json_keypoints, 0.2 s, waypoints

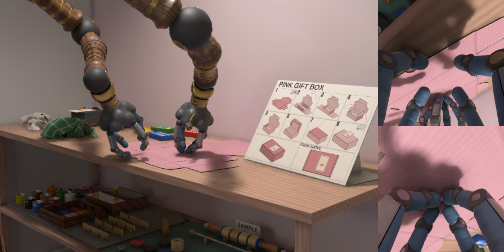R 663 -12 22, 0 40 -91, -1 91 40, 11, tips 0 -14 176, 17 1 179, 0 17 179, -17 0 179. L 478 38 45, 55 19 -82, -35 94 -1, 60, tips 0 40 179, 39 0 179, 0 -39 179, -39 0 179. Base. Camera -323 -1514 373, 55 82 -15, 83 -55 0
{"right": {"points": [663.4, -60.8, 132.0, 663.1, -26.4, 16.0, 662.8, 1.9, 28.5], "thumb": [0.0, -13.9, 176.0], "index": [16.8, 0.5, 179.4], "middle": [0.0, 16.6, 178.6], "ring": [-16.6, -0.4, 178.7]}, "left": {"points": [413.1, 14.5, 142.4, 464.7, 75.0, 44.1, 492.3, 0.2, 44.9], "thumb": [0.0, 40.0, 179.0], "index": [39.3, 0.1, 178.6], "middle": [0.0, -39.4, 178.9], "ring": [-39.4, 0.0, 178.9]}, "base": [0.0, 0.0, 0.000]}

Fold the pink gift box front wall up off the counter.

{"right": {"points": [663.3, -59.3, 113.5, 662.9, -41.7, -10.0, 662.0, 20.7, 17.7], "thumb": [0.0, -50.7, 189.8], "index": [19.6, 0.0, 180.7], "middle": [0.0, 16.6, 179.5], "ring": [-16.6, 0.1, 178.4]}, "left": {"points": [428.0, -30.3, 162.1, 448.9, 33.1, 54.6, 494.4, -32.8, 54.4], "thumb": [0.0, 39.9, 179.0], "index": [39.1, -0.8, 178.9], "middle": [0.0, -39.9, 179.2], "ring": [-39.9, 0.0, 179.2]}}
